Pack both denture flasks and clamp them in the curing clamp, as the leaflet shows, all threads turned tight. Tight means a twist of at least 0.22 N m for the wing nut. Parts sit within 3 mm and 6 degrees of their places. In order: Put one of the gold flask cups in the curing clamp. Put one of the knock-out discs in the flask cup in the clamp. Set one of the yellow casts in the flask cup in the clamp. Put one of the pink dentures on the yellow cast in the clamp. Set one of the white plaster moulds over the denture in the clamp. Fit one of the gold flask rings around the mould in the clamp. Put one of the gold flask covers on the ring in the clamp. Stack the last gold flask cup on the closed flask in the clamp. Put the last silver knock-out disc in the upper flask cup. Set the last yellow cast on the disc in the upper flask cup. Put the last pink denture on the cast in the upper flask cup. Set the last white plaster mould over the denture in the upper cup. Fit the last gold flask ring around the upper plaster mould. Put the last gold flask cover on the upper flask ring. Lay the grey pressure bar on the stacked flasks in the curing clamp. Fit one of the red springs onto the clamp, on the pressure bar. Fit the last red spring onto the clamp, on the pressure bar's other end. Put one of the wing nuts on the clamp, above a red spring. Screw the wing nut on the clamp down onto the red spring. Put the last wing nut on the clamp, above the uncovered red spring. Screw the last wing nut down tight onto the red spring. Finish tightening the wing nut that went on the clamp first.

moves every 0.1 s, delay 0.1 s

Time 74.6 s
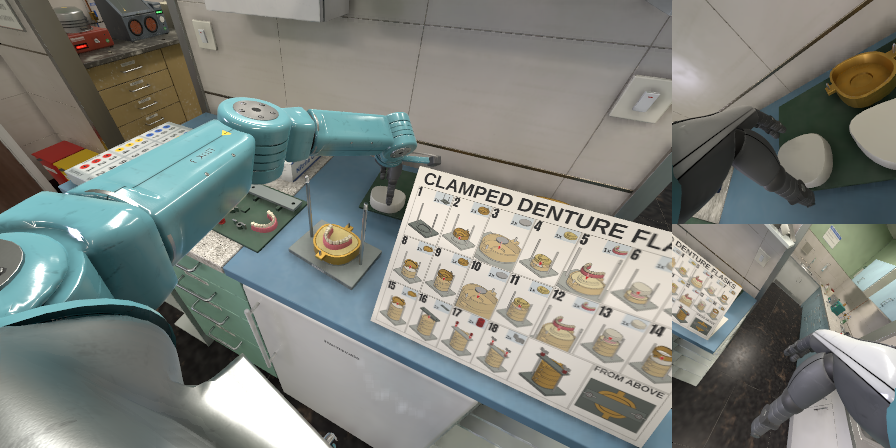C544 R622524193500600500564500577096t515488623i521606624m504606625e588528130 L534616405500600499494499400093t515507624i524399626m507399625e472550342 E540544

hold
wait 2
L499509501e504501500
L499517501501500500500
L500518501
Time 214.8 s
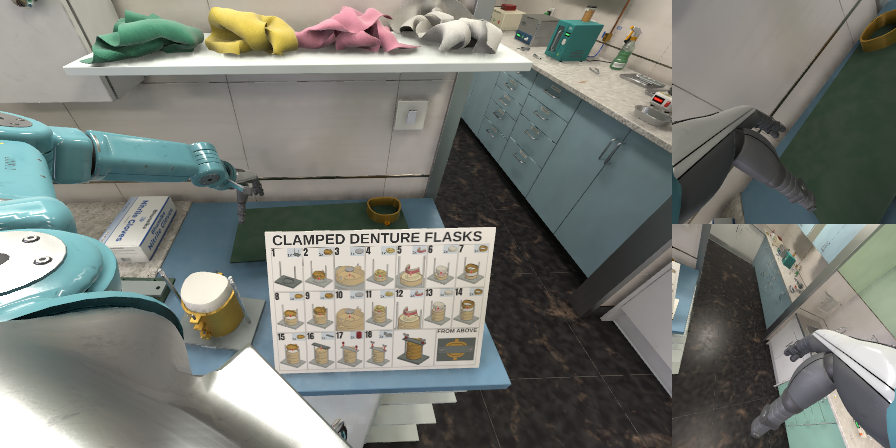C544 R626524198500600500564500577096t515488623i521606624m504606625e593526135 L443629402498600503479503402096t515510624i524397625m506396625e400545322 E540544

B500499422
B500500423
B500500426
B500499431
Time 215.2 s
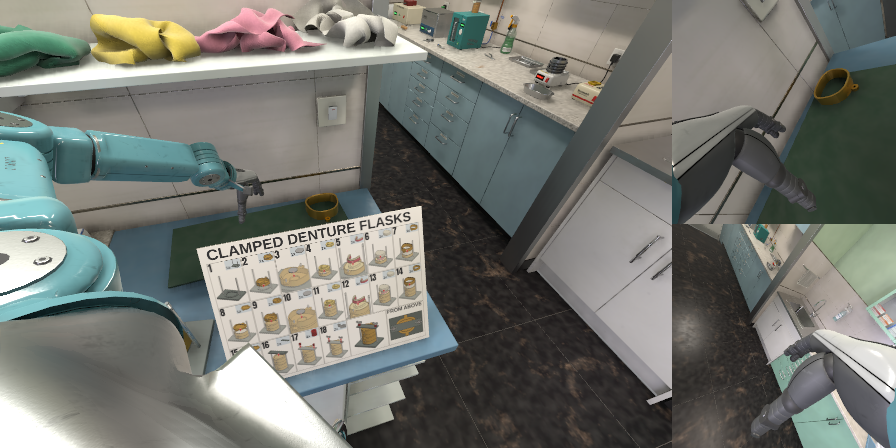C544 R626524198500600500564500577096t515488623i521606624m504606625e590526132 L442629402498600503479503402096t515510624i524397625m506396625e403545325 E540544

B501499437
B501500444
B500500453
B500499462
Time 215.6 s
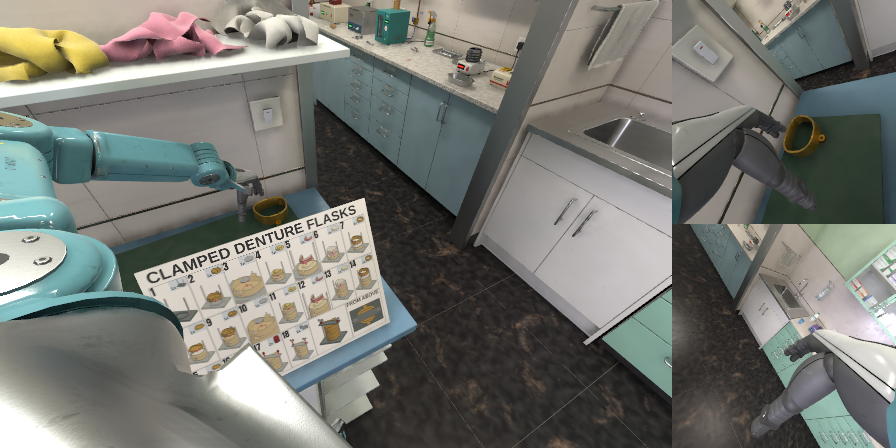C544 R626524198500600500564500577096t515488623i521606624m504606625e591526134 L442629402497600503479503402096t515510624i524397625m506396625e401545323 E540544

B500499472
B500500482
hold
hold
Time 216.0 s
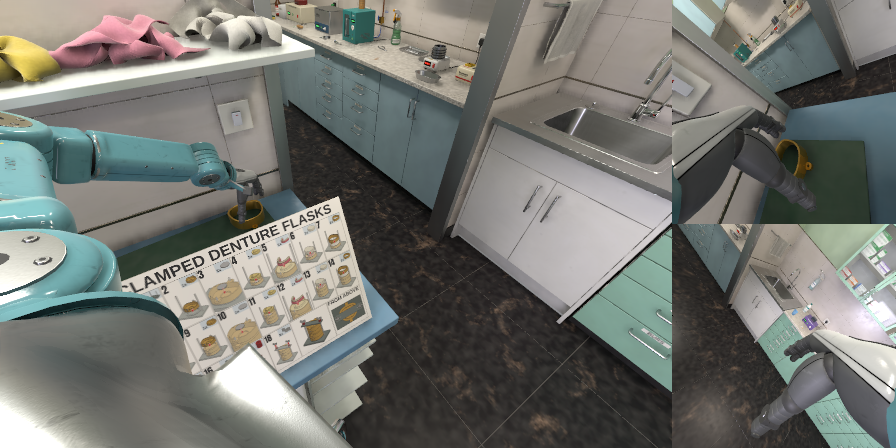C544 R626524198500600500564500577096t515488623i521606624m504606625e590526132 L442629402497600504479503402096t515510624i524397625m506396625e402545325 E540544

hold
hold
hold
hold
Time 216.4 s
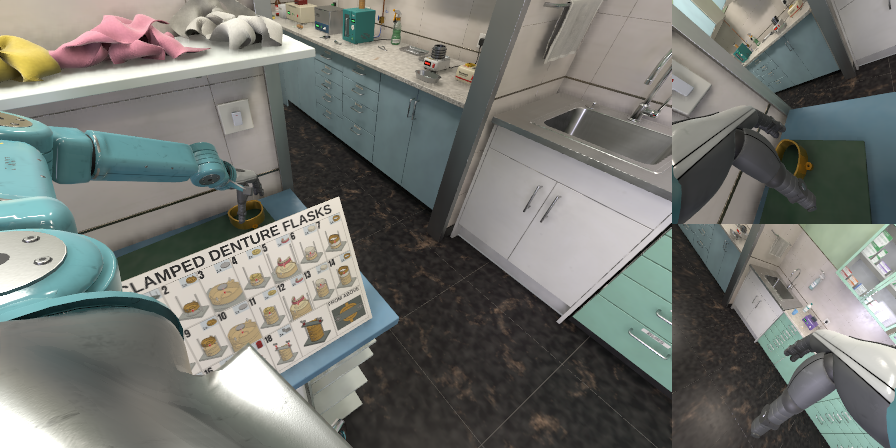C544 R626524198500600500564500577096t515488623i521606624m504606625e590526132 L442629402498600504479503402096t515510624i524397625m506396625e403545325 E540544

hold
L495505508500496500500t500502499i500497499m500497500
L491509516499491499500
L489513521499486499500
L487514523499484499500
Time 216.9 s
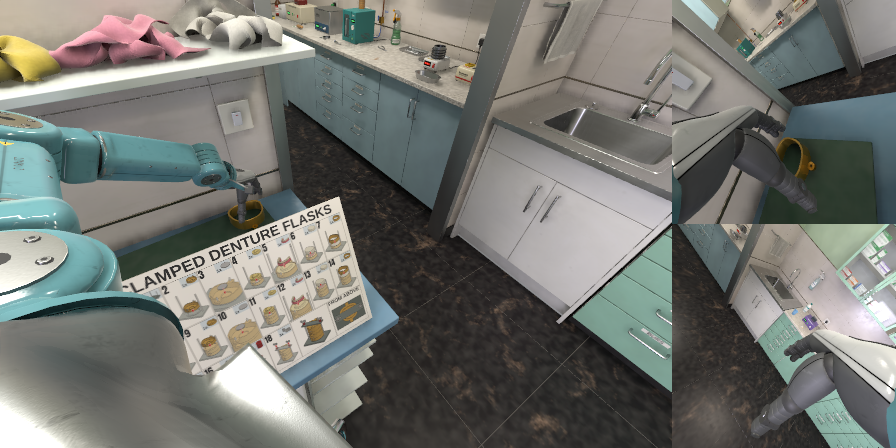C544 R626524198500600500564500577096t515488623i521606624m504606625e590526132 L441631405498600503485502401096t515512623i524395625m506394626e405546327 E540544

L486514522499483499500
L487514521499483499500
L488515520500485500500
L490516518500487500500
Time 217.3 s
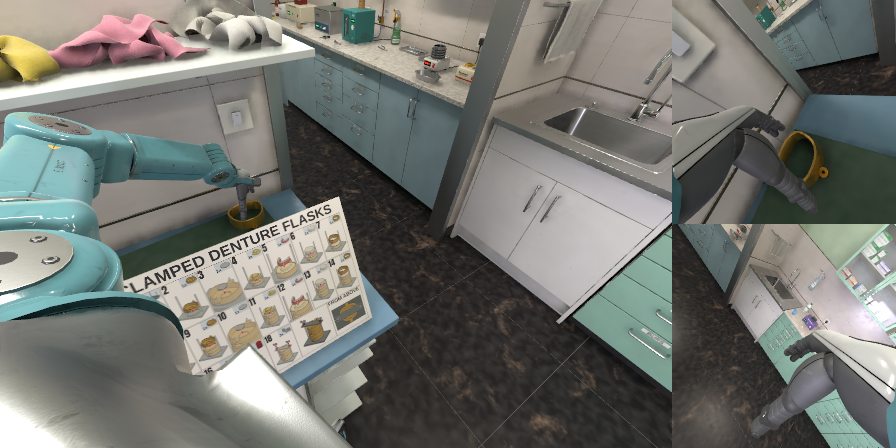C544 R626524198500600500564500577096t515488623i521606624m504606625e590526132 L435637414500600500510500400096t515512623i524394624m506394625e413551332 E540544

L493514513500491500500
L496511507500495500500
L498506502
L500503500
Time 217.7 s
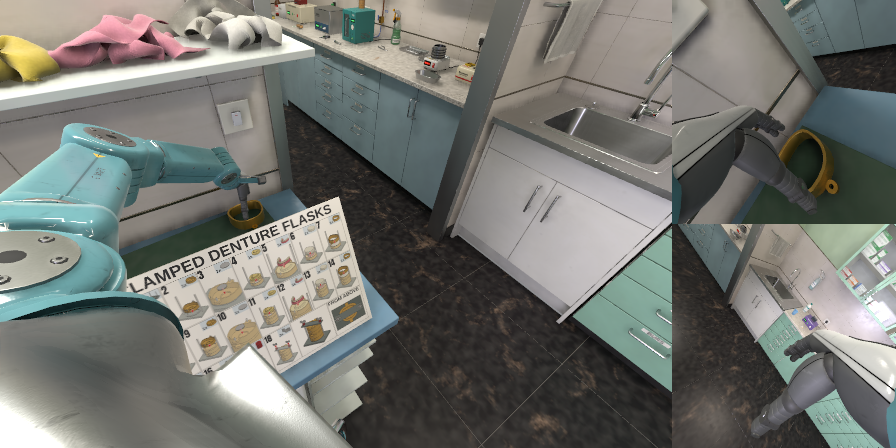C544 R626524198500600500564500577096t515488623i521606624m504606625e590526132 L432642420500600500524500403096t515512623i524394624m506394625e421556336 E540544

hold
hold
hold
L500508500
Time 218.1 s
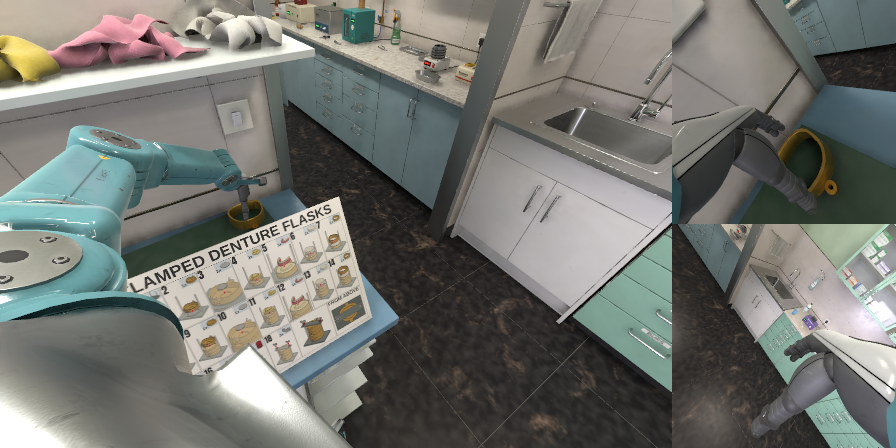C544 R626524198500600500564500577096t515488623i521606624m504606625e590526132 L432643420500600500524500403096t515512623i524394624m506394625e422557336 E540544

L501516500500501500500
L502518501
L500514501
L500508500
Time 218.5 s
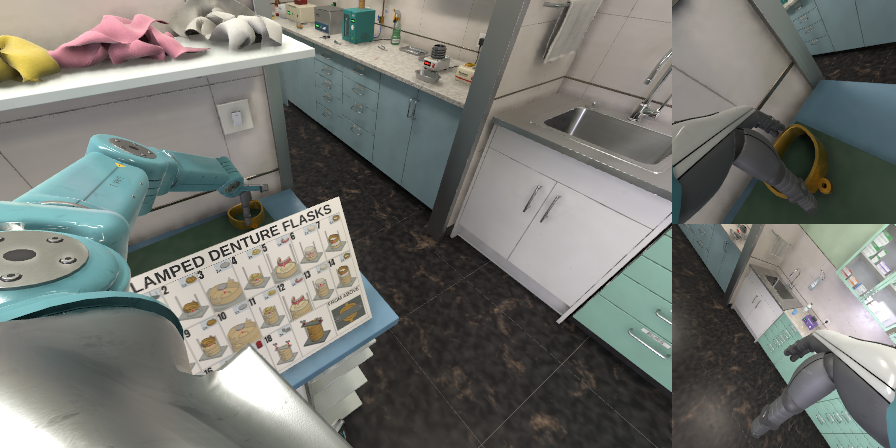C544 R626524198500600500564500577096t515488623i521606624m504606625e590526132 L432649420500600500523500403096t515512623i524394624m506394625e425561337 E540544

hold
hold
hold
Lt500494502i500503501m500503500
Lt500492502i500505501m500505500
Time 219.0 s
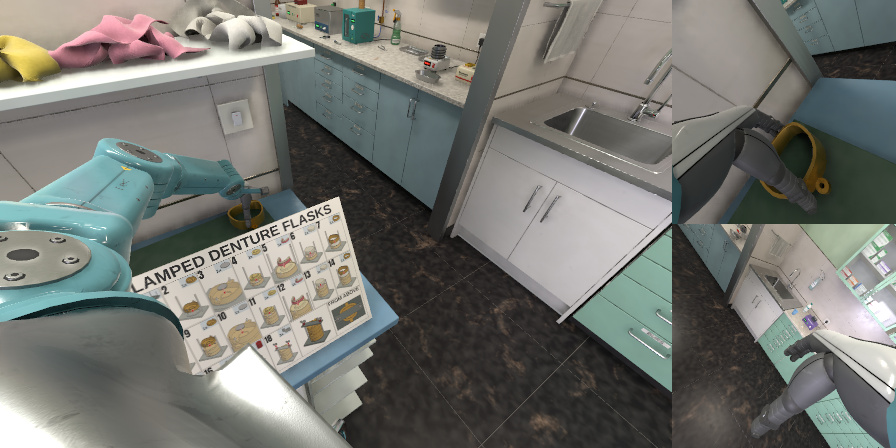C544 R626524198500600500564500577096t515488623i521606624m504606625e590526132 L432650420500600500523500403096t515512623i524394624m506394625e426562337 E540544

Li500501500
Li500498500m500505500
Lt500502500m500505500
Lm500505500
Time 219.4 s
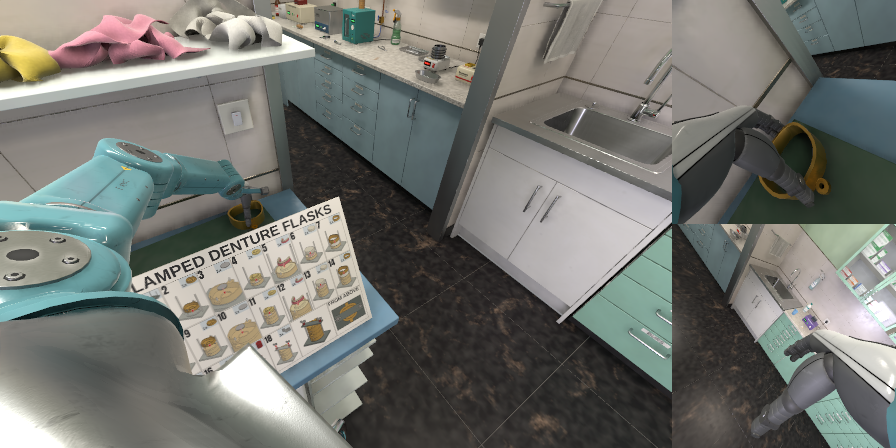C544 R626524198500600500564500577096t515488623i521606624m504606625e590526132 L432650420500600500523500403094t515506624i524394624m506400625e426562337 E540544

Lt500502500i500501500m501500500
Lt500491502i500505501m500504500
Lt500480503i500509502m500509500
Lt501472503i500512503m500513500
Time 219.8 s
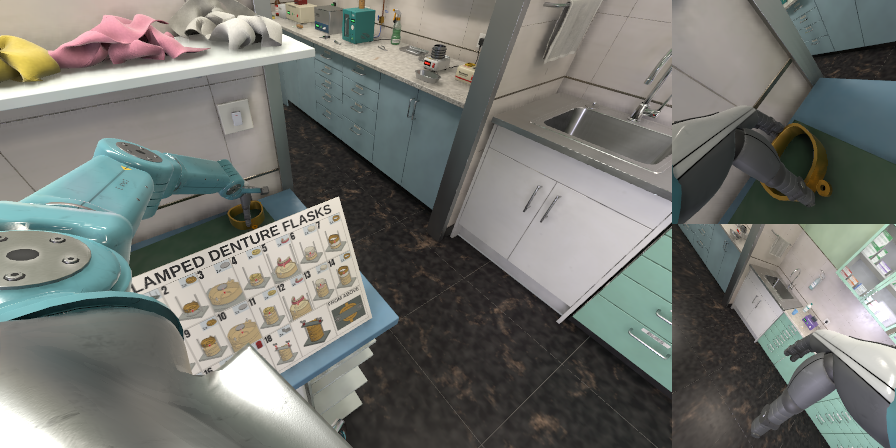C544 R626524198500600500564500577096t515488623i521606624m504606625e590526132 L432650420500600500523500403090t515506625i523398625m506403625e426562337 E540544

hold
Lt501473502i499512503m500512500
hold
hold
L501492500
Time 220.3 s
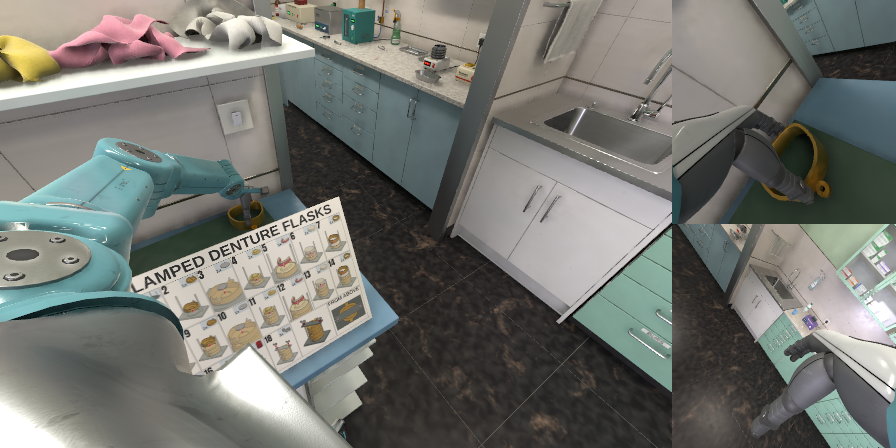C544 R626524198500600500564500577096t515488623i521606624m504606625e590526132 L432650420500600500523500403087t515504625i523399626m507405626e426562337 E540544

L503483498500501499500
L513473492500504499500
L525467483500506500500
L534465478500508500500
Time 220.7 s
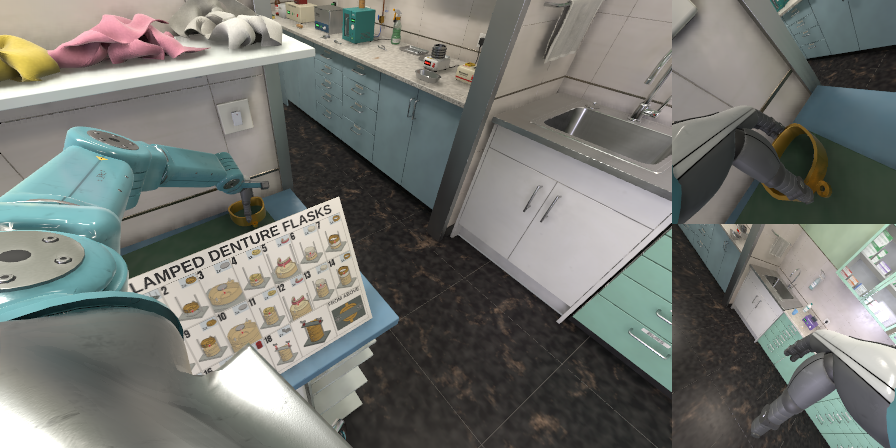C544 R626524198500600500564500577096t515488623i521606624m504606625e590526132 L436643417500600500519500402087t515504625i523399626m507404626e421557336 E540544

L538467476500509500500
L539470475499510500500
L540471475499511500500
L540471474500512500500
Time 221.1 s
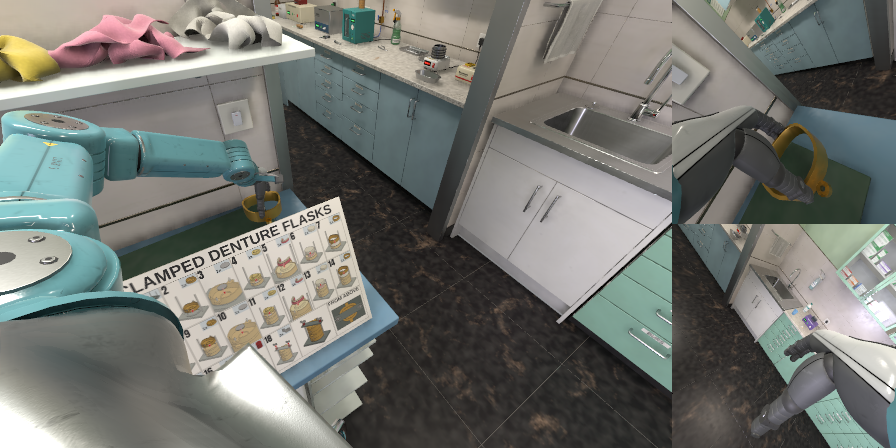C544 R626524198500600500564500577096t515488623i521606624m504606625e590526132 L452630407500600500506500400087t515504625i523399626m507404626e413550332 E540544

L540470474500512500500
L539470474500512500500
L540471474499511499500e501493502
L540472475499511499500e504493504
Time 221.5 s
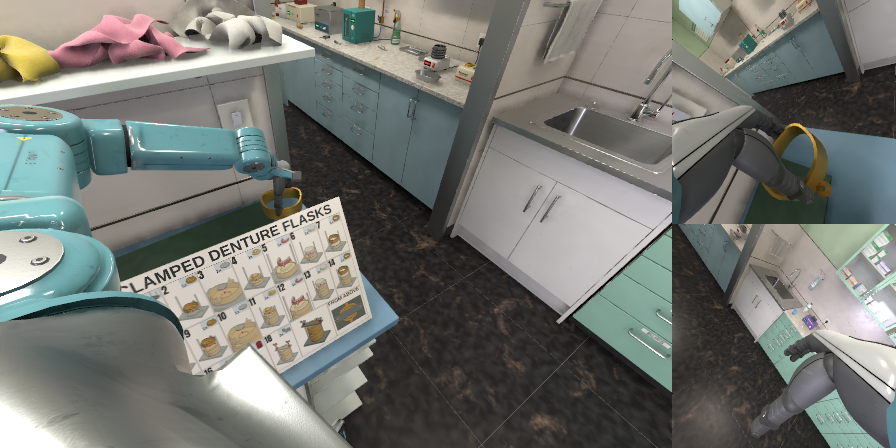C544 R626524198500600500564500577096t515488623i521606624m504606625e590526132 L468618396500600501489501401087t515504625i523399626m507404626e410547330 E540544

L540472475499510500500
L537474476500509500500
L533476478500508500500
L524482484500505500500
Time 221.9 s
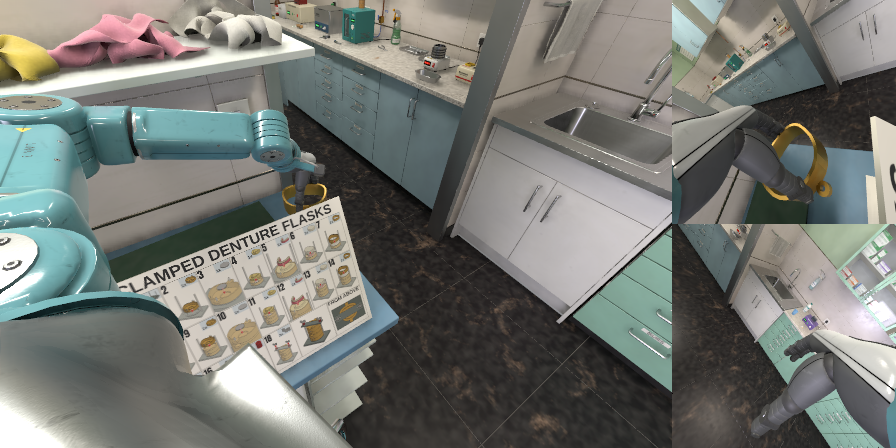C544 R626524198500600500564500577096t515488623i521606624m504606625e590526132 L484607386500600500475500403087t515504625i523399626m507404626e412544332 E540544

L516489490499503500500t502474501m499512499
L508495495
hold
hold
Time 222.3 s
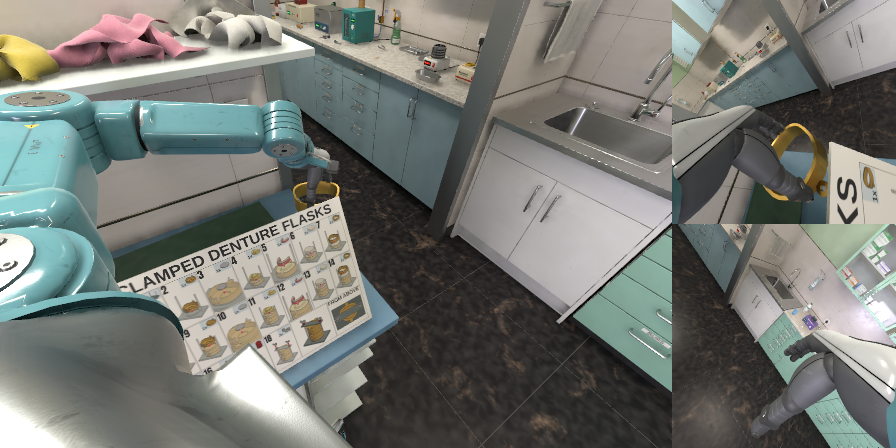C544 R626524198500600500564500577096t515488623i521606624m504606625e590526132 L490603382500600499471499404087t515503625i523399626m506405626e414544334 E540544

L500498500
B500500501
B497502506
B491505515
B484508526
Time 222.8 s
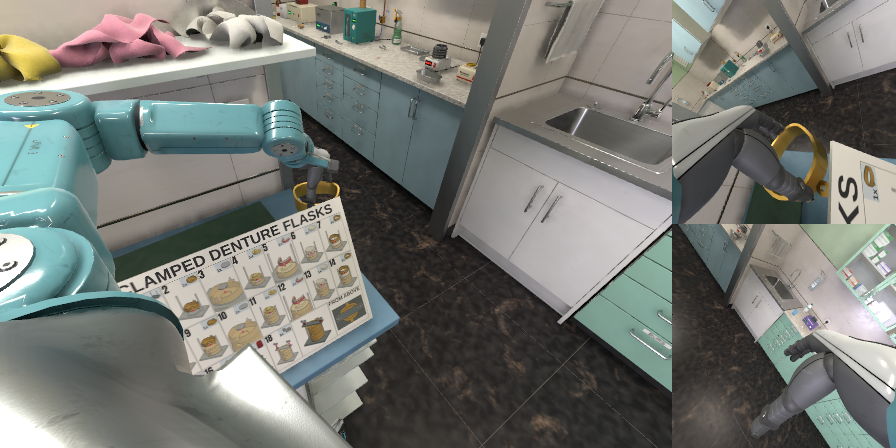C544 R626524198500600500564500577096t515488623i521606624m504606625e590526132 L490603382500600499471499404087t515503625i523399626m506405626e414544333 E540544

L497499499 B478511537
B472513546
B467515555
B463517562
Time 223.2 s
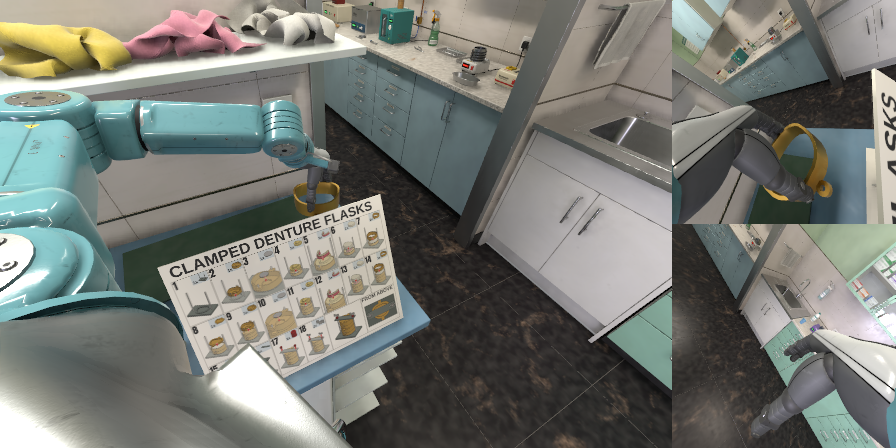C544 R626524198500600500564500577096t515488623i521606624m504606625e590525132 L490603382500600499471499404087t516503625i523399626m506405626e414544334 E540544

B459519568
B456520573
B454521577
B453521578
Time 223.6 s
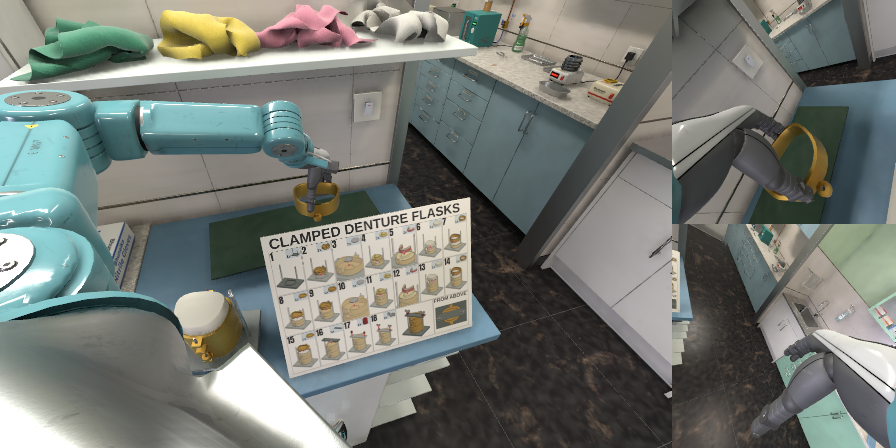C545 R626524198500600500564500577096t515488623i521606624m504606625e590525132 L490603382500600499471499404087t516503625i523399626m506405626e414544334 E540544

B453521578
Lt500474501m500512499 B454521577
B456520574
B459519569
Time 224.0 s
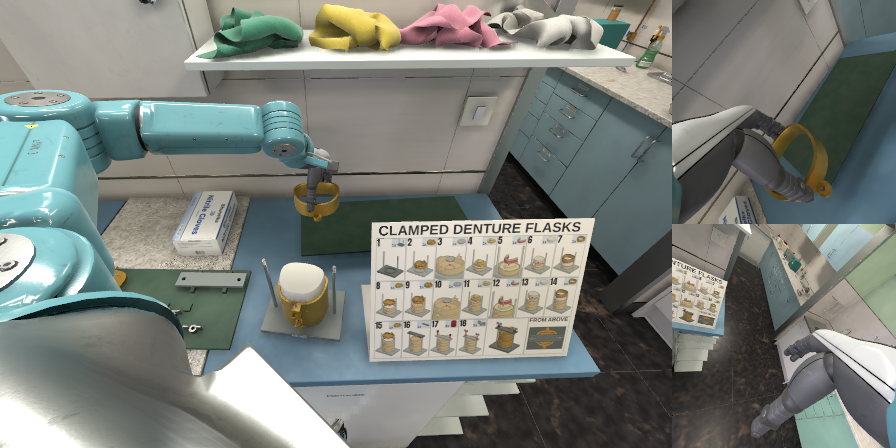C544 R626524198500600500564500577096t515488623i521606624m504606625e590525132 L490603382500600499471499404086t515503625i523399626m506405626e415544334 E540544

B462517563
B466515556
B472513548
B478511538
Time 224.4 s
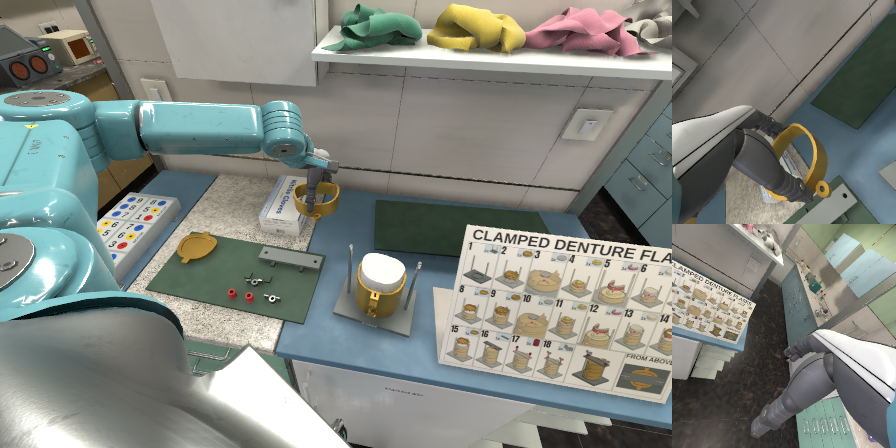C544 R626524198500600500564500577096t515488623i521606624m504606625e591525132 L490603382500600499471499404086t515503625i523399626m506405626e415544334 E540544

B484509528
B490506517
B496502507
hold
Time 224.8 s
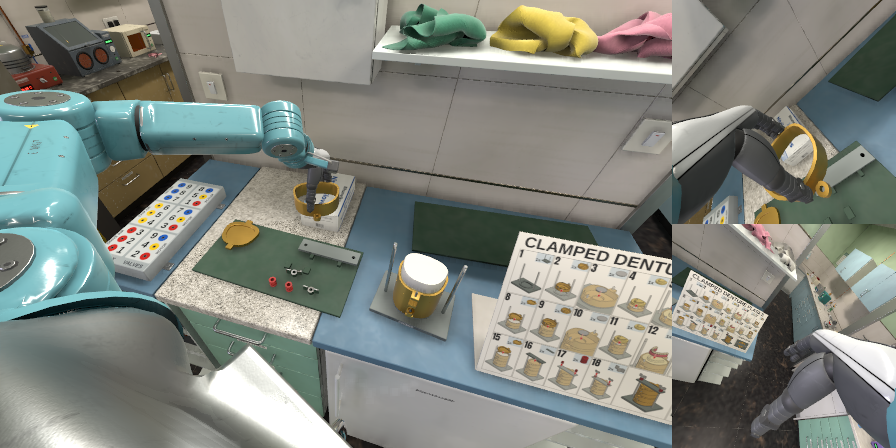C544 R626524198500600500564500577096t515488623i521606624m504606625e591525132 L490603382500600499471499404086t515503625i523399626m506405626e415544334 E540544

hold
hold
hold
hold
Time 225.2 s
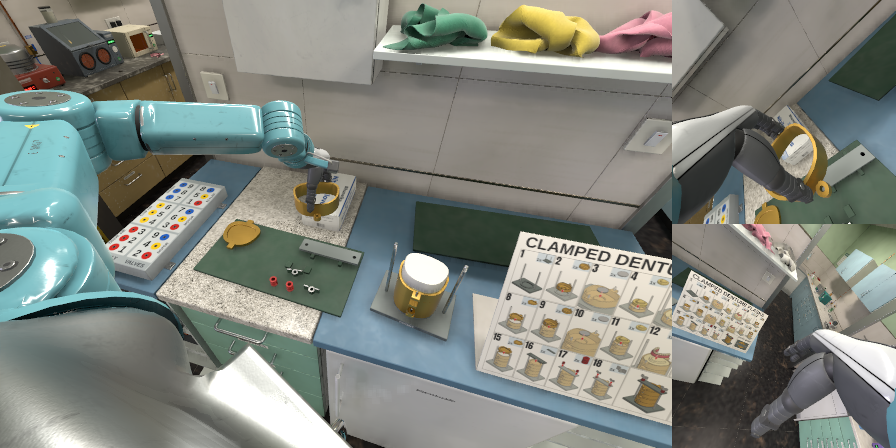C544 R626524198500600500564500577096t515488623i521606624m504606625e590526132 L490603382500600499471499404086t515503625i523399626m506405626e414544334 E540544

hold
hold
hold
hold
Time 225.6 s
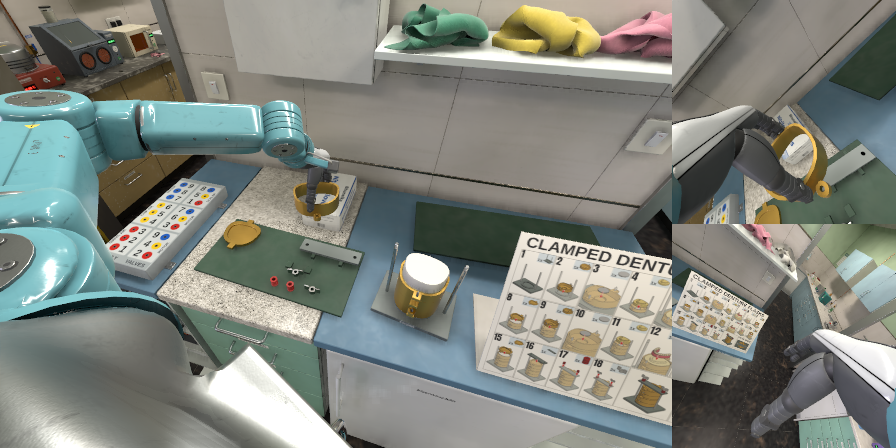C544 R626524198500600500564500577096t515488623i521606624m504606625e590526132 L490603382500600499471499404086t515503625i523399626m506405626e414544334 E540544

L513496494500502500500
L528493488500505500500
L541492483500508500500
L546493481500510500500
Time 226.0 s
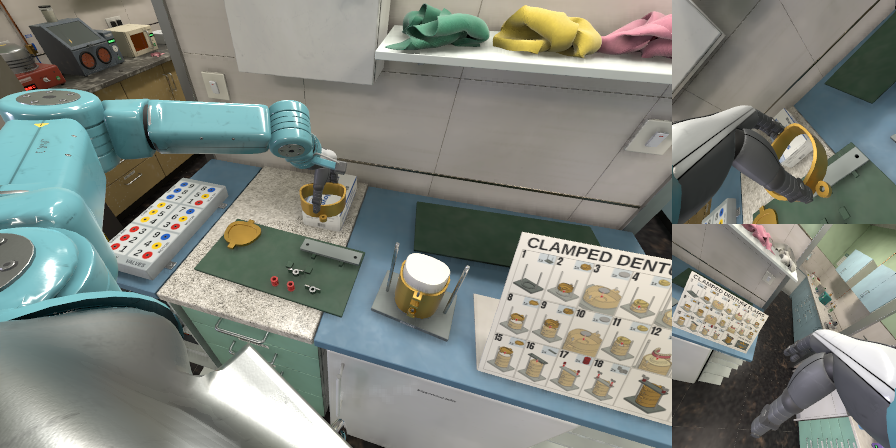C544 R626524198500600500564500577096t515488623i521606624m504606625e590526132 L494602381500600499469499405086t514503625i523399626m506405626e418544336 E540544

L549493479501511500500
L549494479501511500500e537499514
L549494479500512500500t502474501i500510502e537498512
L549494479500512500500e538499510
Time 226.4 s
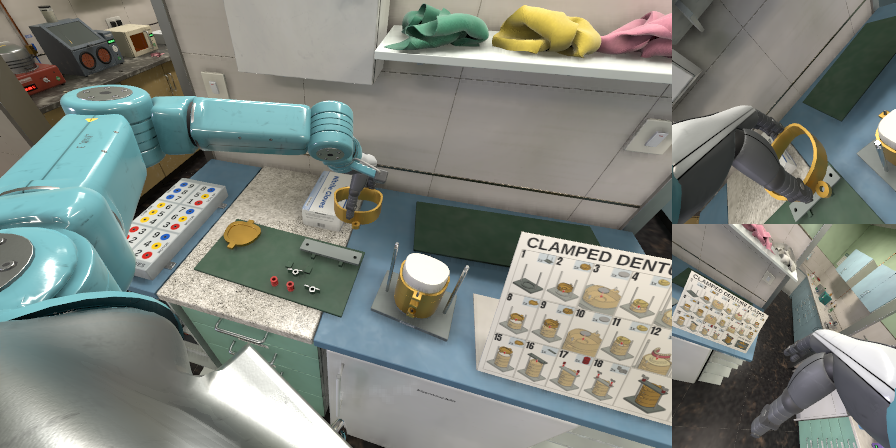C544 R626524198500600500564500577096t515488623i521606624m504606625e590525132 L516600371500600500454500411086t514503625i523399626m506405626e431544342 E540544

L549494478500513500500e539500508
L548495478500512499500e539498506
L547496476500512499500
L544498473501511500500
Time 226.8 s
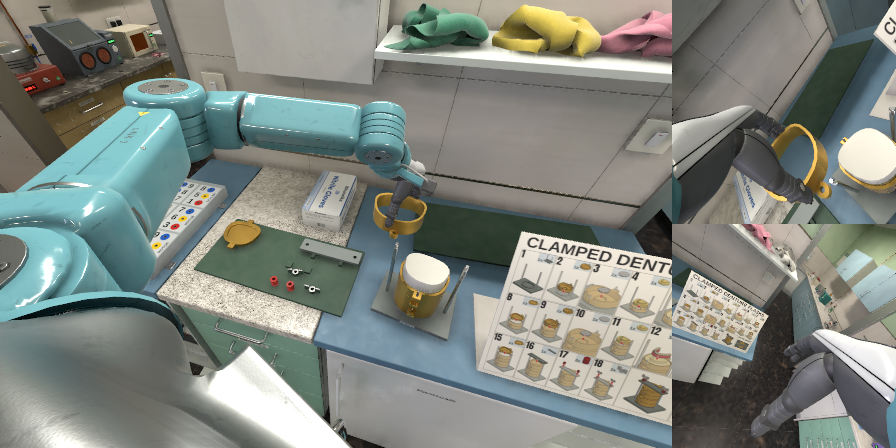C544 R626523198500600500564500577096t515488623i521606624m504606625e590525132 L536598362500600500439500421087t515504625i523400626m506405626e448544345 E540544

L530506468501510500500
L514517465500508499500
L501529471500505499500
L496534483
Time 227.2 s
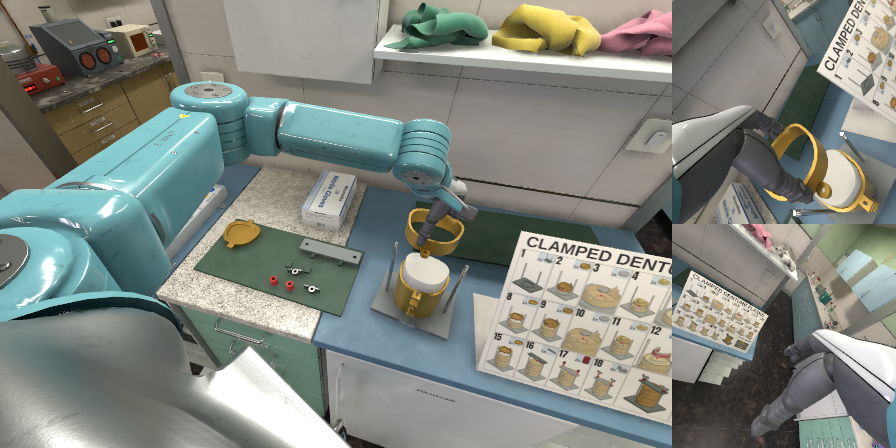C544 R626523198500600500564500577096t515488623i521606624m504606625e590525132 L549601349500600500428500431086t515504625i523400626m506405626e459546345 E540544

L496529492
L498520497t502473502e499506499
L500509499e502502499
Le501499500
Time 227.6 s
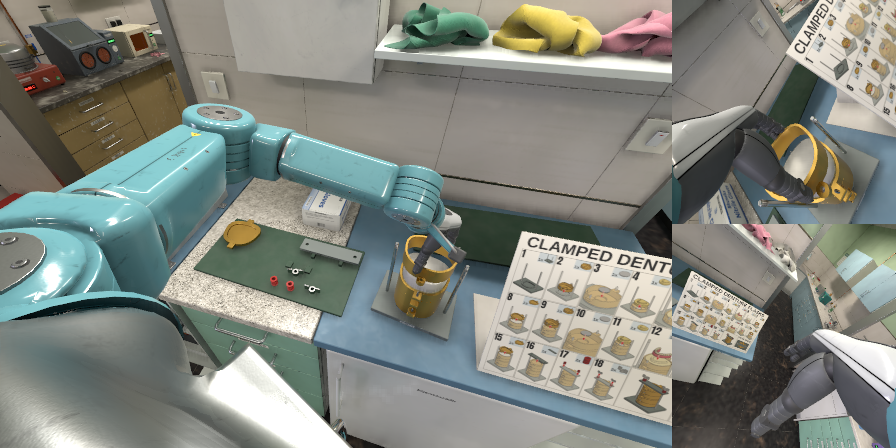C544 R626524198500600500564500577096t515488623i521606624m504606625e590525132 L548613345500600501427501432086t515504625i523400626m506405626e459552345 E540544

hold
hold
hold
hold
hold
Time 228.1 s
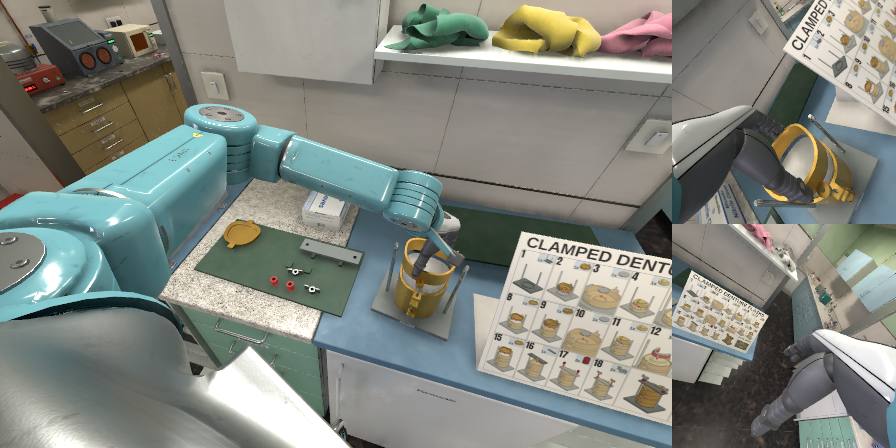C544 R626524198500600500564500577096t515488623i521606624m504606625e590526132 L548614345500600501427501432087t515504625i523400626m506405626e460553345 E540544

L499499500500501500500
L499501500500502499500
L500503500500502499500
L500504500
L500504500
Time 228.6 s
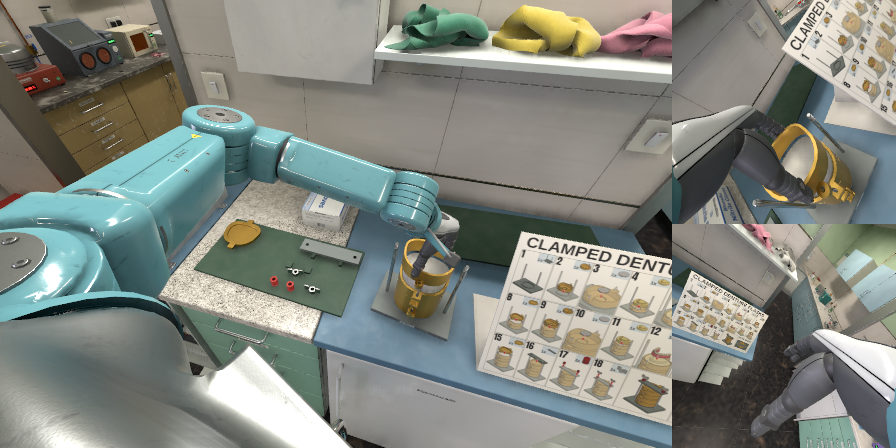C544 R626524198500600500564500577096t515488623i521606624m504606625e590526132 L548615345501600501425501433087t515504625i523400626m506405626e459553345 E540544

L500504499
L500504499
L500505500
L500505500
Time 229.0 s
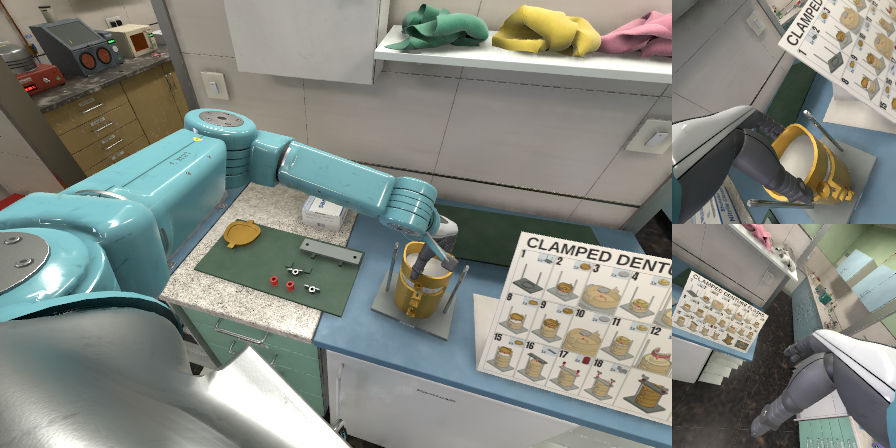C544 R626524198500600500564500577096t515488623i521606624m504606625e590526132 L548617345501600501425501433087t515504625i523400626m506405626e459554344 E540544

L500505500
L500504500
L500504500
L500505500
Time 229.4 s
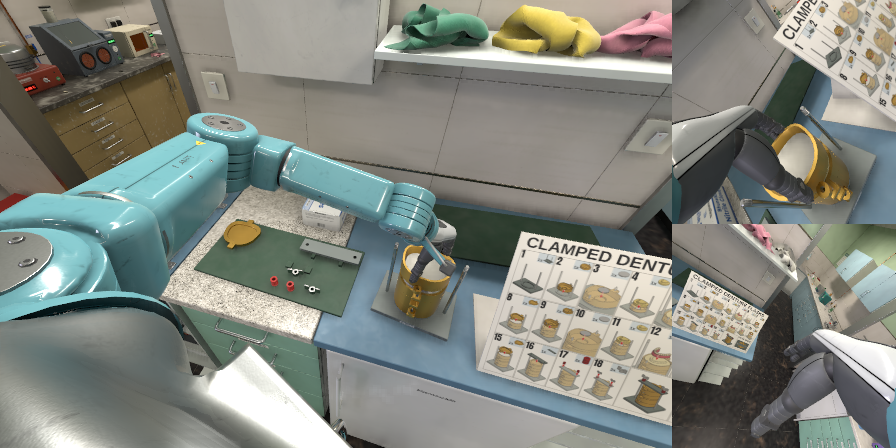C544 R626524198500600500564500577096t515488623i521606624m504606625e590526132 L548620345501600501425501433087t515504625i523400626m506405626e459556344 E540544

L499506499
L500499500
L500498499t503472502i499509502
hold
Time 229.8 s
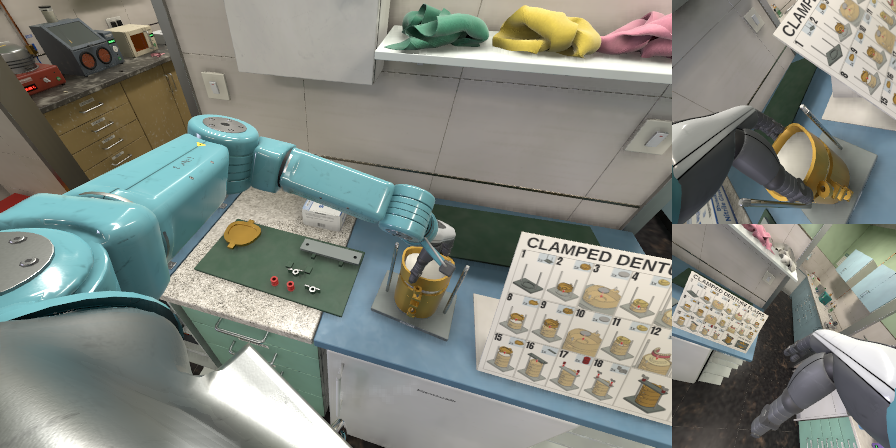C544 R626524198500600500564500577096t515488623i521606624m504606625e590526132 L548621345501600500426501433087t515504625i523400626m506405626e459556344 E540544

hold
hold
hold
hold
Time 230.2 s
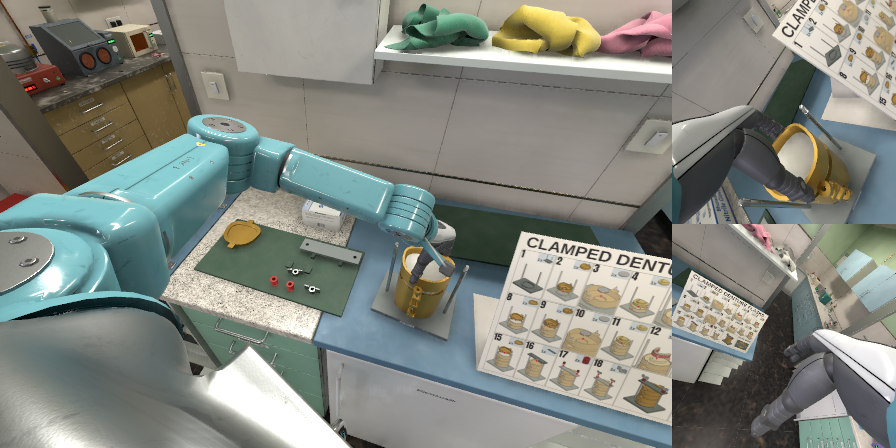C544 R626524198500600500564500577096t515488623i521606624m504606625e590526132 L548621345501600500425501433086t516504625i523400626m506405626e459556344 E540544

L501498499502498501500
L501498498503496502500t500473502i500509502
L501498497
L500497499
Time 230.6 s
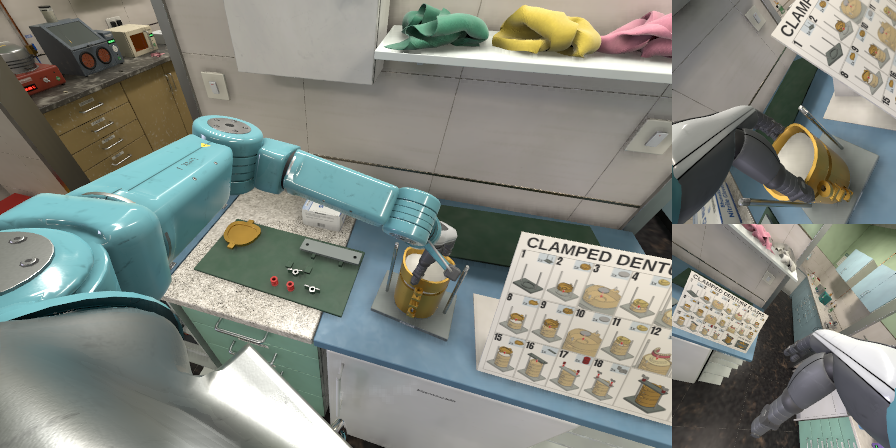C544 R626524198500600500564500577096t515488623i521606624m504606625e590526132 L549621344500600503427502431086t516504625i523400626m506405626e461556344 E540544

L500499500501499500500
L500502500
L500505500500500500500
L500505500
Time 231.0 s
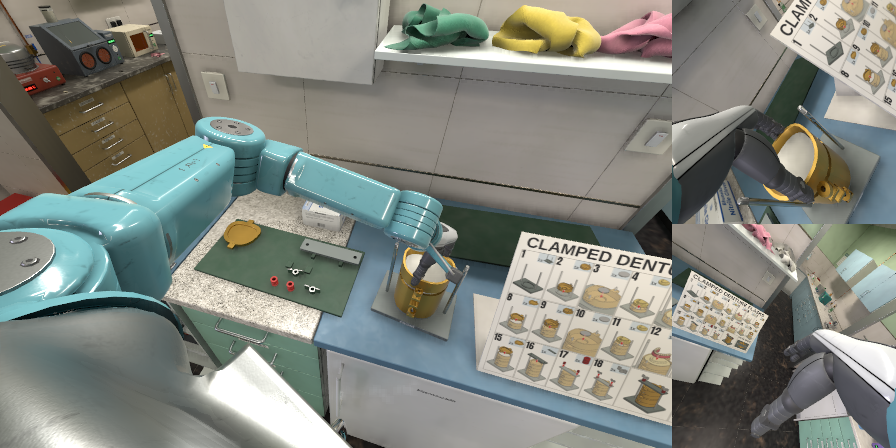C544 R626524198500600500564500577096t515488623i521606624m504606625e590526132 L549621344499600504428502430086t516504625i523400626m506405626e462557344 E540544

L500504500
L500503499
L500503500t500473502i500508502m500511500
L500502500
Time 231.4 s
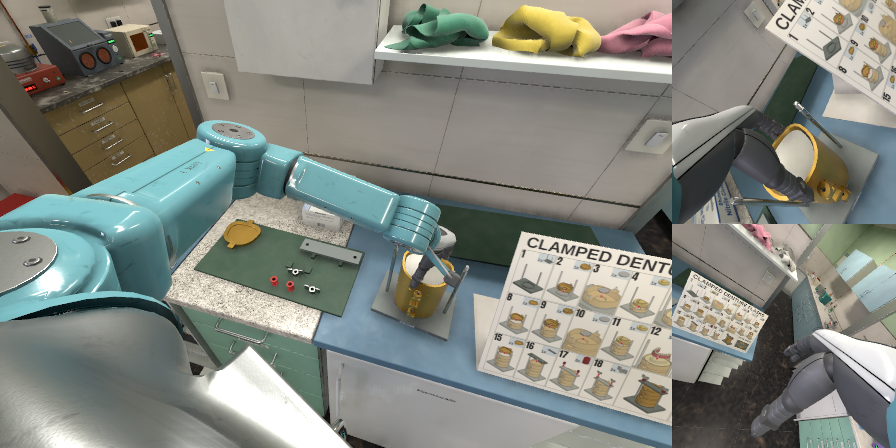C544 R626524198500600500564500577096t515488623i521606624m504606625e590526132 L549623344499600504428502431087t515504625i523400626m506405626e462558343 E540544

L500503500
hold
L500499500500500500500
hold
hold
